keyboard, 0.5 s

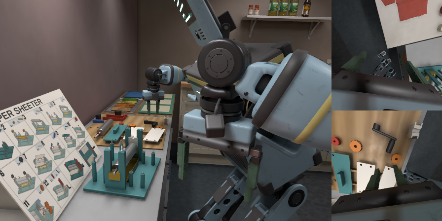R -57 361 1223, 0 100 0, 94 0 34, 37. L 93 232 362, 0 100 0, -85 0 52, 110. Base. Camera 471, 1 27 96, 100 -3 0

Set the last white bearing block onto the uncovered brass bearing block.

R> d59 f27 w83 e16
